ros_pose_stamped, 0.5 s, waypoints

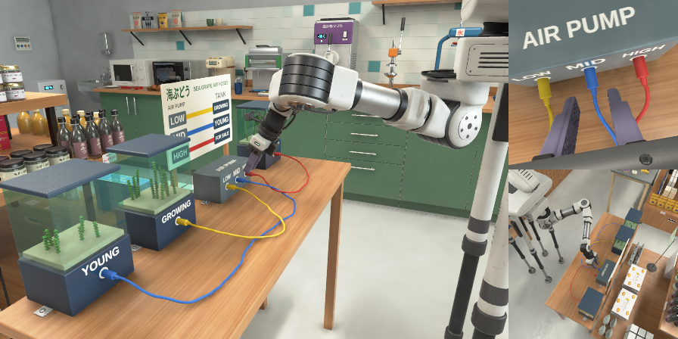R 763 -75 94, 47 -1 -88, 0 -100 1, 31. Base. Camera 287 915 459, 40 -86 -32, -91 -42 -1
pose: {position: {x: 0.7635, y: -0.0751, z: 0.0942}, orientation: {x: 0.970, y: 0.003, z: 0.243, w: 0.003}}
gripper: {position: 0.0311}
base: {forward: 0.0000, left: 0.0000, turn_left: 0.000}

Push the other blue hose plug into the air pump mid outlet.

pose: {position: {x: 0.6964, y: -0.0731, z: 0.1642}, orientation: {x: 0.971, y: 0.000, z: 0.240, w: -0.001}}
base: {forward: -0.0005, left: -0.0003, turn_left: 0.000}
